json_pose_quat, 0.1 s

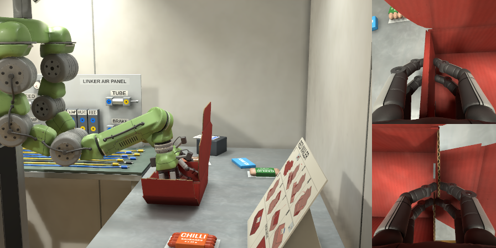R 551 -111 36, 17 -1 -98, -4 -100 0, 0, tips 18 1 143, 18 15 145, -18 7 143, -18 -7 143. L 604 137 31, 72 1 -70, -9 -99 -12, 4, tips 19 4 144, 18 -16 145, -18 -13 143, -18 8 140. Base. Camera 702 -1568 531, -7 98 -17, 100 7 -1
{"right": {"position": [0.551, -0.111, 0.036], "rotation": [0.004, 0.996, -0.019, 0.087], "gripper": 0.000, "thumb": [0.018, 0.001, 0.143], "index": [0.018, 0.015, 0.145], "middle": [-0.018, 0.007, 0.143], "ring": [-0.018, -0.007, 0.143]}, "left": {"position": [0.604, 0.137, 0.031], "rotation": [0.036, -0.918, 0.065, -0.389], "gripper": 0.004, "thumb": [0.019, 0.004, 0.144], "index": [0.018, -0.016, 0.145], "middle": [-0.018, -0.013, 0.143], "ring": [-0.018, 0.008, 0.140]}, "base": [0.000, 0.000, 0.000]}

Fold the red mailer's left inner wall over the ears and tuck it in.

{"right": {"position": [0.553, -0.111, 0.034], "rotation": [0.005, 0.996, -0.019, 0.086], "thumb": [0.018, 0.009, 0.138], "index": [0.018, 0.001, 0.140], "middle": [-0.018, -0.002, 0.139], "ring": [-0.018, 0.002, 0.139]}, "left": {"position": [0.602, 0.136, 0.026], "rotation": [-0.002, -0.911, 0.053, -0.409], "gripper": 0.000, "thumb": [0.018, -0.013, 0.133], "index": [0.018, 0.016, 0.129], "middle": [-0.018, 0.009, 0.132], "ring": [-0.018, -0.004, 0.134]}}
